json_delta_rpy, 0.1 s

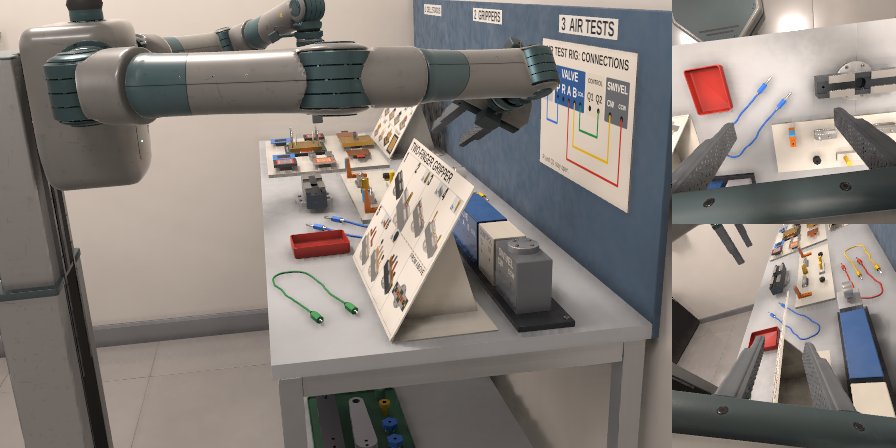R 715 -142 1171, -27 82 -50, 87 -1 -50, 50. L 508 351 1146, 0 0 -100, 0 100 0, 128. Base. Camera 312 -1476 1450, 12 94 -31, 99 -15 -6

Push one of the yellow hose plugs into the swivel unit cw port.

{"right": {"position": {"x": -3.6, "y": 0.2, "z": -7.0}, "grip": 0.22}}
